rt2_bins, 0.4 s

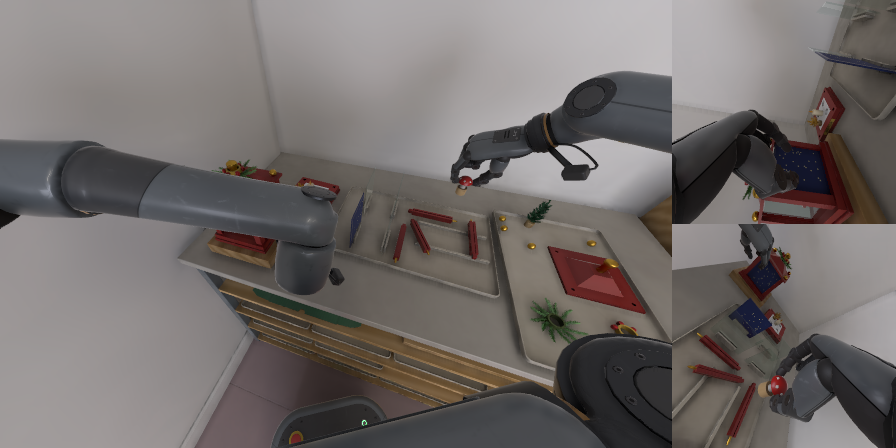R 499 -389 216, 30 -12 -95, 57 82 8, 15, tips 16 24 124, 25 66 125, 6 45 65, -13 42 58. L 497 33 163, 56 50 -66, -82 45 -35, 17, tips 17 -23 124, 25 -69 125, 6 -44 75, -13 -40 67. Base. Camera 129 -15 516, 68 -13 -72, -18 -98 0

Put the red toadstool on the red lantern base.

0 170 193 128 129 128 151 254 128 128 128 128 128 128 128 128 128 128 128 128 128 128 128 128 128 128 211 128 128 128 128 128 128 128 128 128 128 128 128 128 128 128
